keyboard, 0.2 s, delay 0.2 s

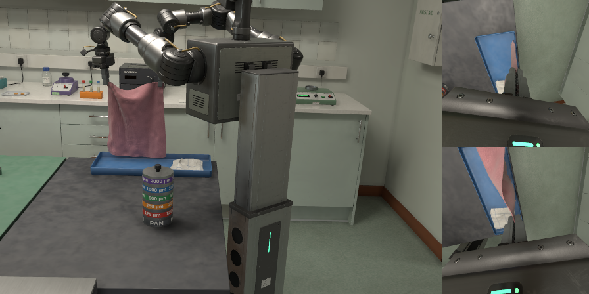R -254 371 2060, -7 100 6, -5 -7 100, 2. L -492 372 2048, 7 99 7, 30 -9 95, 3. Base. Camera 743, 1 30 95, 100 -5 0

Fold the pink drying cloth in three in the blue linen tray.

R> d2 f13 s30 k1 x2 L> a5 f20 s30 k1 z2
